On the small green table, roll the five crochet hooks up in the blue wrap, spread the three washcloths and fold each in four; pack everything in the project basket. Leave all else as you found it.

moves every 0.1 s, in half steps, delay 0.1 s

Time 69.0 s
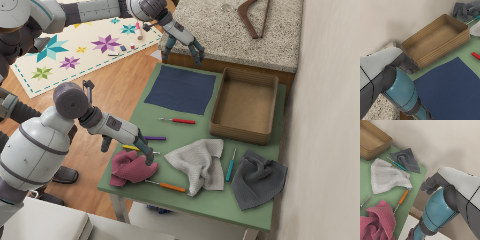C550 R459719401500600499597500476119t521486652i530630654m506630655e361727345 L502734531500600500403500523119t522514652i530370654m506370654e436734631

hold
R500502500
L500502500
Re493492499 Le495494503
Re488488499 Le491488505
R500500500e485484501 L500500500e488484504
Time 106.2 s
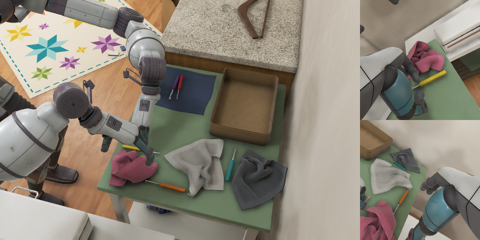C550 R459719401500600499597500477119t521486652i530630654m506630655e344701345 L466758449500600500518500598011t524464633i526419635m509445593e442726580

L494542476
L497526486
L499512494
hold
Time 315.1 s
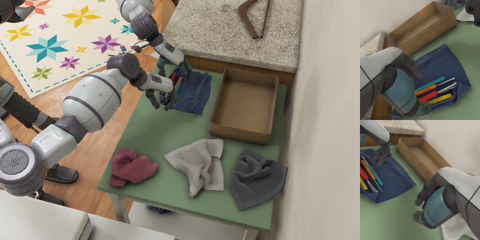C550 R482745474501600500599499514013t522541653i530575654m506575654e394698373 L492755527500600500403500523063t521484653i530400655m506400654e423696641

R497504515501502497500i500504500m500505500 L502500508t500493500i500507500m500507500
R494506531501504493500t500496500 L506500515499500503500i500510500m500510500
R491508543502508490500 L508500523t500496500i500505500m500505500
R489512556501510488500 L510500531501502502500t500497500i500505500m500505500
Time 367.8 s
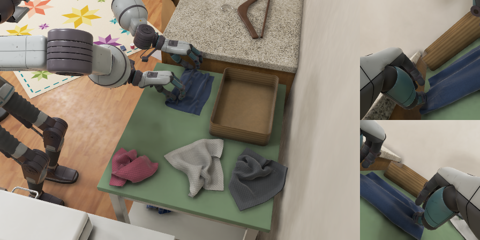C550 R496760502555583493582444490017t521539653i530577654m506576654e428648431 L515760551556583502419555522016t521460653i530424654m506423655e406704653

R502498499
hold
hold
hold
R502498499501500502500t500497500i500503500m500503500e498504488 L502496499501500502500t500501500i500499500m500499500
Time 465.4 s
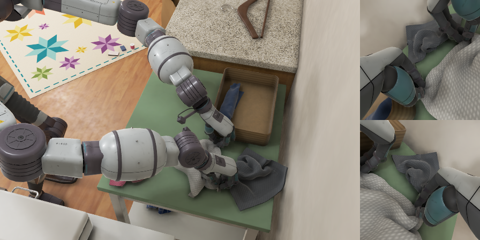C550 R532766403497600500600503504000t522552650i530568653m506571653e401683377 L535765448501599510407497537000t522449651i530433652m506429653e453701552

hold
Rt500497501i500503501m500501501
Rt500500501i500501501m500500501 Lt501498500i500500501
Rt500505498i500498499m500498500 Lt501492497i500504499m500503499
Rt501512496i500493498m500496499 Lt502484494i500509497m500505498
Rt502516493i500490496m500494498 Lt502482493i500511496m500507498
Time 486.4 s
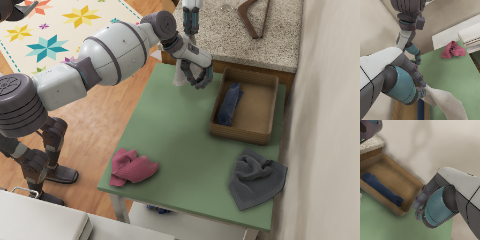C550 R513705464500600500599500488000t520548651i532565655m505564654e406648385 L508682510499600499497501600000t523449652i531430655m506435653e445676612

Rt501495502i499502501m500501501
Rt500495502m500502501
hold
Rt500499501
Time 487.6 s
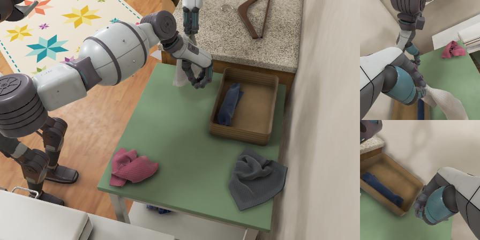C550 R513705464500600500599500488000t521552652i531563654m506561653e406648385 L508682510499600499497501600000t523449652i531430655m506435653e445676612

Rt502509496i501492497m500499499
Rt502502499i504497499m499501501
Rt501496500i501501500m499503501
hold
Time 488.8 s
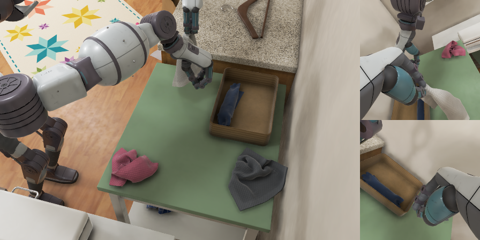C550 R513705464500600500599500488000t519554650i532561653m505562653e406648385 L508682510499600499497501600000t523449652i531430655m506435653e445676612

hold
hold
hold
R500500500502500499500t501505498i500496498m500499499 L500500500502504499500
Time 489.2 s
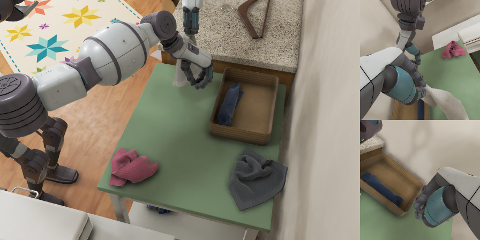C550 R513705464500600500599500488000t520548651i531565655m505564654e406648385 L508682510499600499497501600000t523449652i531430655m506435653e445676612

R498498501504500500500t501501499i500501499m500503499 L500500500502508499500
R496498502509498500500t500491501i501514502m500512501 L499500498500514500500
R497496504513496500500t500484502i501516502m500515501 L499500498500522500500
R495496503518494500500i499515500m500514501 L500500500500528500500
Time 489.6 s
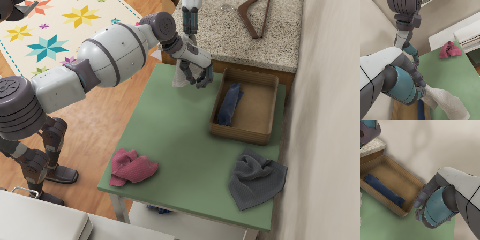C550 R513705464500600505599500489006t520545651i532572656m505571654e405649383 L508682510500600500505500600000t523449652i531430655m506435653e446676611

R495494503520494499500 L501500497500530500500
R495496503522494499500 L502500499500530500500e511492474
R494496506522494499500i499501500 L500500500501532502500
R494496506522494499500 L500498500501532502500
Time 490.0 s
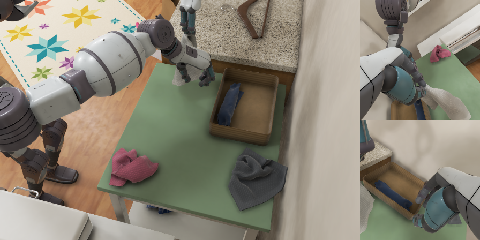C550 R512704466500598519600501493027t521534653i530582655m505581655e402653379 L508682510500600499527500596000t523449652i531430655m506435653e448676606

R494498506522494499500t501501501i500499500 L500500500502532499500
R495496503521494498500i500499500 L500500500502532499500
R494494506521494498500 L500500500501532502500i498517493
R493496508522494499500 L499500498501532502500
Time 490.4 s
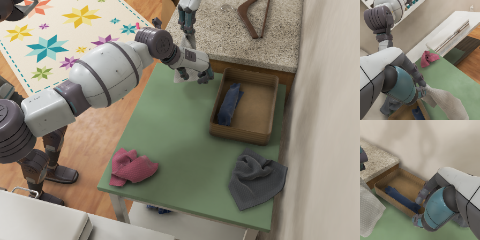C550 R511703468500595532600501497027t521534653i530582655m505582655e399658374 L508682511500600500547500588000t524449652i531430655m506435653e451675599

R493496508522494499500 L501500497502532499500e510486468
R494498510522494499500 L501500497502532499500e508474473
R496496509522494499500 L500500500503530501500e507464478
R495498512522494502500 L500498500500532500500e507462478
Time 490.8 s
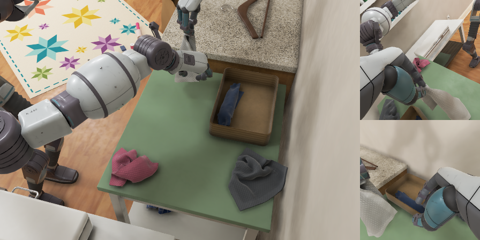C550 R509701470499588548600500502026t521535654i530581655m505582655e396664371 L508682510500600500568500573000t523449652i529430655m506435653e453672592

R495498516522494502500e494522494 L500500500500532500500e503464480
R494498519522494502500 L500500500502532499500e504464478
R495496521522494502500 L500500500502532499500e502462478
R495500521522494502500 L499500498503532501500e501454477
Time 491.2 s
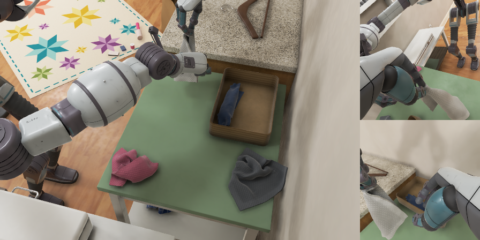C550 R508700474496580559600500506026t521535654i530581655m505582655e394669369 L508682510500600500582500557000t523449652i529430655m506436653e454664588

R496498522522494502500 L500500500501530502500e500440479
R496500522522494502500 L500500500500532500500e497430481
R494496523522494502500e502520504 L500498500501532497500e493424479
R493500522522494504500e501540506 L500498500502532499500e488424473
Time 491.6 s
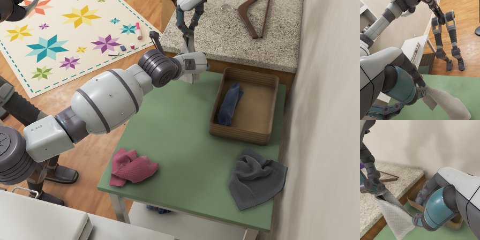C550 R507700480491569572599501511026t521535654i530581655m505582655e395676370 L508683510500600500594500533000t524449652i529430655m506436653e454653584

R493496522522494502500 L500498500500530500500e488424470
R494502523522494502500 L500500500500530500500e487426466
R496500522522494502500 L500500500502532499500e484428461
R495500521520494503500 L500498500502530499500e484438461
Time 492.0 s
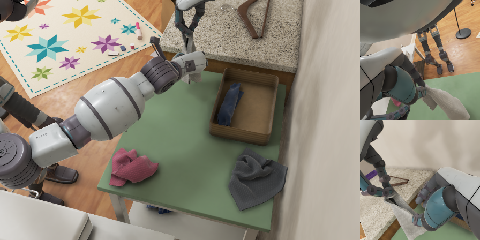C550 R506699484487559580599500516026t521535654i530581655m505582655e395685371 L508683510500600500599500514000t524449652i529429655m506436652e452637578

R496498518517494502500 L500498500500524500500e486448465
R498500513513496502500 L500500500500516500500t500478491e490466473
R498502508507498501500 L500500500502510499500
L500500500
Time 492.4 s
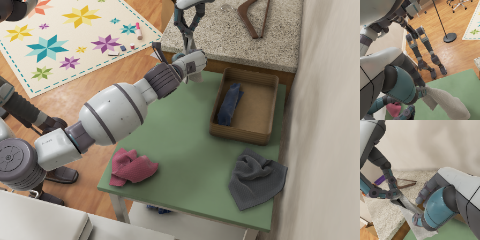C550 R505698488483548586598500520026t521535654i530581655m505582655e395692373 L508683510500600500600500496000t525449652i529429655m506436652e449626571

Le496492497
hold
hold
L500500500
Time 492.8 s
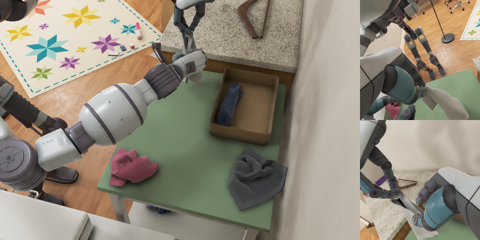C550 R505698489483548586598500520026t521535654i530581655m505582655e395693373 L508682510500600500600500494000t525449652i529429655m506436652e448625570

hold
hold
hold
hold
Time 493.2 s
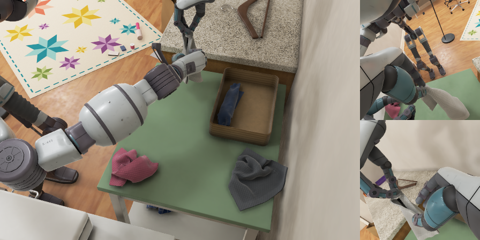C550 R505698489483548586598500520026t521535654i530581655m505582655e395693373 L508682510500600501600500494000t525449652i529429655m506436652e449625570

hold
hold
hold
hold
hold
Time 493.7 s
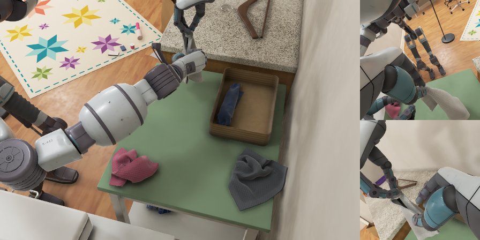C550 R505698489483548586598500520026t521535654i530581655m505582655e395693373 L508682510500600501600500494000t525449652i529429655m506436652e449625570

hold
hold
hold
hold
R499500503501502502500
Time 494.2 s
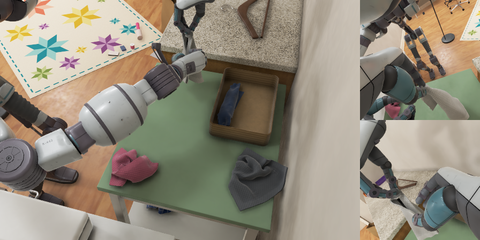C550 R505698489483548586598500520026t521535654i530581655m505582655e395693373 L508682510500600501600500494000t525449652i529429655m506436652e449625570

R497498504501508502500
R495498507500516500500
R492498511500522500500
R490498512500526500500
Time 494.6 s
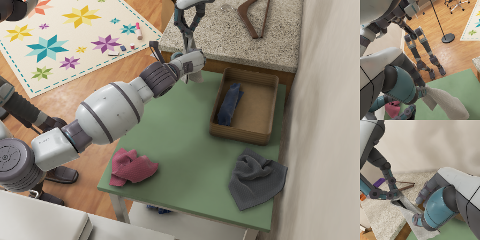C550 R504698490488547587599500514026t521535654i530581655m505582655e394690371 L508682510500600501600500494000t525449652i529429655m506436652e449625570

R489498513500528500500e487450480
R487498514500528500500e492474489
R488498516500526500500e493506495 Lm500504498
R489498517500528500500e500528504
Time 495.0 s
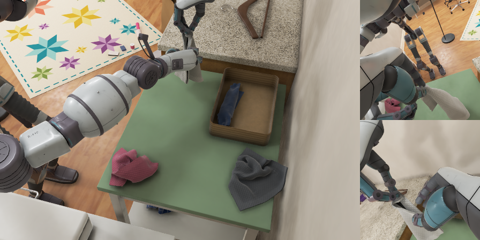C550 R503698492505547588600500494026t521535654i530581655m505582655e391682367 L508682510500600500600500494000t525449652i529429655m506436652e448625570

R491496516500530500500
R489498517500532500500
R492494518500534500500
R492496518500532500500
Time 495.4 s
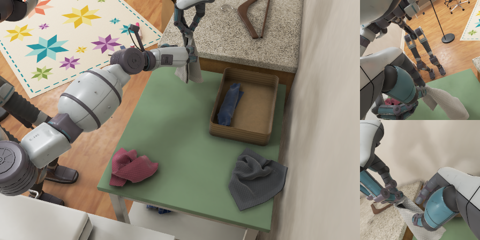C550 R501697495523547585596500473026t521535654i530581655m505582655e391690369 L508682510500600501600500494000t525449652i529429655m506436652e449625570

R492498518500530500500
R494500519500524500500
R499500523
R501500527
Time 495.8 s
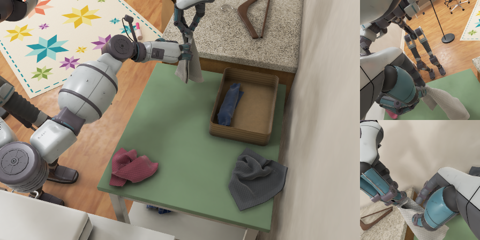C550 R500696500542546578588500453026t521535654i530581655m505582655e395698375 L508682510500600501600500494000t525449652i529429655m506436652e448625570

R502500529e519498519
R502502529e517500518
R501504527e517502518
R500504525
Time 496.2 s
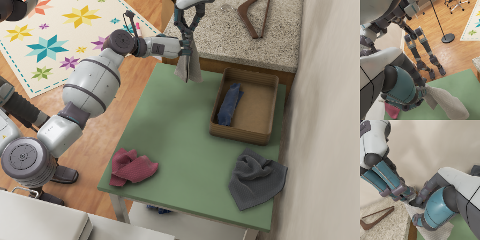C550 R500696505542547578588500453026t521535654i530581655m505582655e399698379 L508682510500600501600500494000t525449652i529429655m506436652e449625570

R501504522
R500500518
R500502513
hold
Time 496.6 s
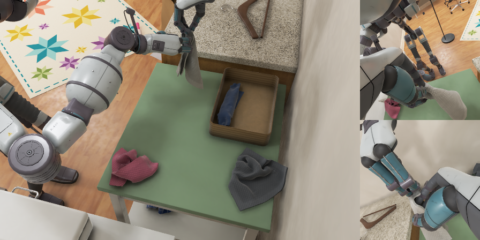C550 R500697510542547578588500453026t521535654i530581655m505582655e402699382 L508682510500600501600500494000t525449652i529429655m506436652e448625570

hold
hold
hold
hold
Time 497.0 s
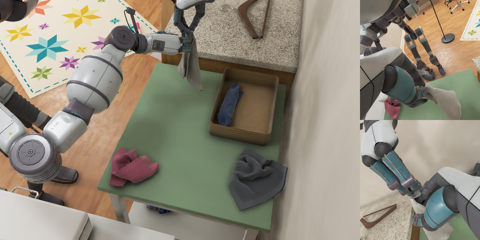C550 R501697510542547578588500453026t521535654i530581655m505582655e402699383 L508682510500600501600500494000t525449652i529429655m506436652e449625570

hold
hold
hold
hold
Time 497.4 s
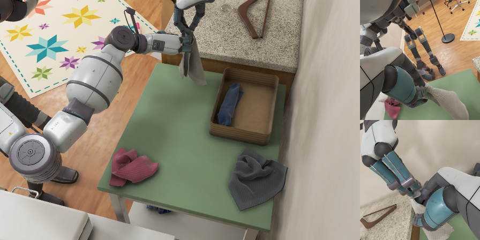C550 R501697510542547578588500453026t521535654i530581655m505582655e402699383 L508682510500600501600500494000t525449652i529429655m506436652e449625570

R500504500
R498508501
R497516499
R499522498
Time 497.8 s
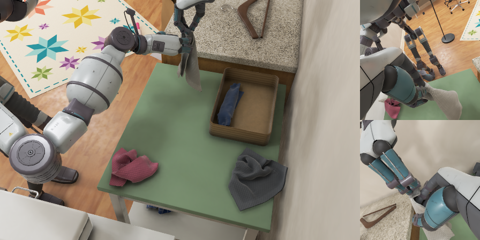C550 R500698510542547578588500453026t521535654i530581655m505582655e402700383 L508682510500600501600500494000t525449652i529429655m506436652e449625570

R498530496
R498534496
R498536496
R498534496
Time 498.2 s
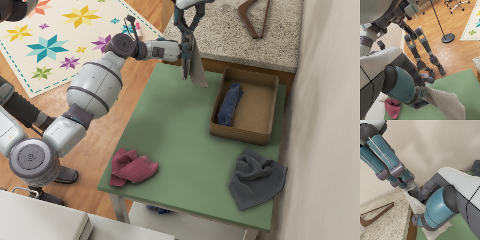C550 R500704510542547578588500453026t521535654i530581655m505582655e400704383 L508682510500600501600500494000t525449652i529429655m506436652e449625570

R495536496
R495534496
R497534495e489514497
R497534495e488512495
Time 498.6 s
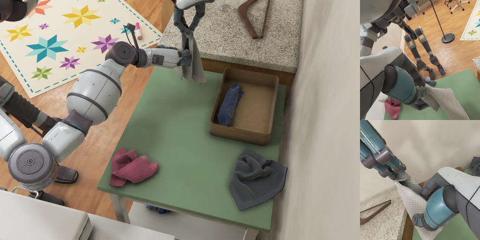C550 R499712509542547578588500453026t521535654i530581655m505582655e398708382 L508682510500600501600500494000t525449652i529429655m506436652e449625570

R498534492
R497536490
R497534490
R496532493
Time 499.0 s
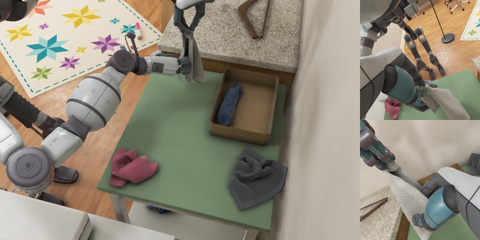C550 R499719507542547578588500453026t521535654i530581655m505582655e395712381 L508682510500600501600500494000t525449652i529429655m506436652e449625570

R497530495e483542507
R497526495e476562515
R498518496e477558517
R500510496e484540513
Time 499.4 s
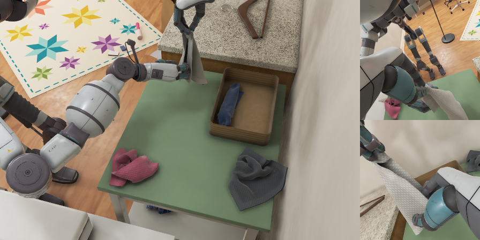C550 R498725506541547578588500453026t521535654i530581655m505582655e391720382 L508683510500600501600500494000t525449652i529429655m506436652e449625570

hold
R500502500
hold
hold
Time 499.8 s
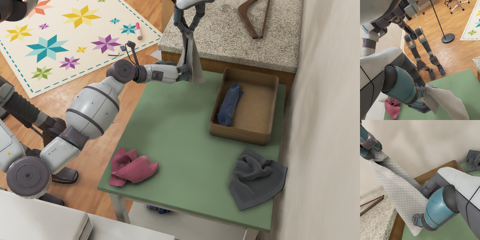C550 R498726505542547578588500453026t521535654i530581655m505582655e389725383 L508682510500600501600500494000t525449652i529429655m506436652e448625570

hold
hold
hold
hold
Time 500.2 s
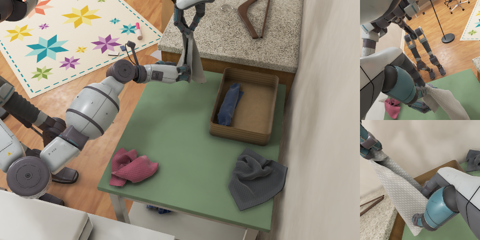C550 R498726505542547578588500453026t521535654i530581655m505582655e389725383 L508682510500600501600500494000t525449652i529429655m506436652e449625570

hold
hold
hold
hold
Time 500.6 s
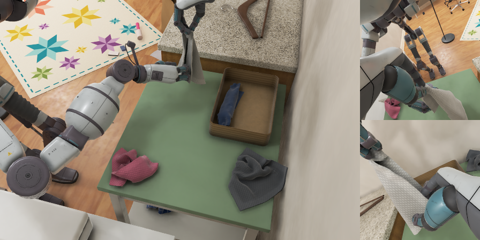C550 R498726505542547578588500453026t521535654i530581655m505582655e389725383 L508682510500600501600500494000t525449652i529429655m506436652e449625570

hold
hold
hold
R500504500t500501500i500499500m501499500e490528512
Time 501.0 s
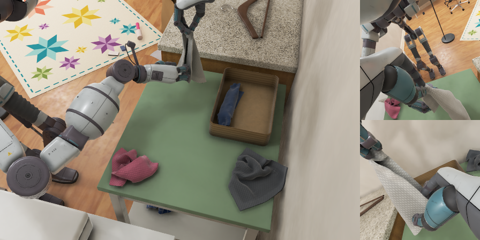C550 R498726505542547578588500453026t521535654i530581655m505582655e389725383 L508682510500600501600500494000t525449652i529429655m506436652e449625570

R499510498e479554525
R496516497m500499500e471568531
R497516495e469568532
R498518496e469566535
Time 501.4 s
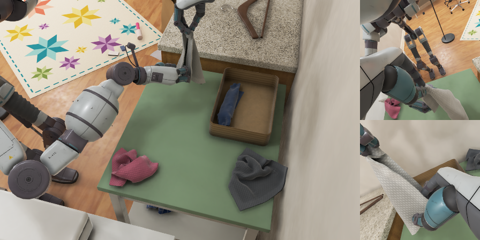C550 R498728505541547578588500453025t521536654i530580655m506581655e386734387 L508682510500600501600500494000t525449652i529429655m506436652e448625570

R498514496502502499500t500502500i500498500m500498500e472558533
R500510496t500504499i500497499e482536521
R503506496t500502500i500498500e493514508
R505500497t500501500i500499500e499502503
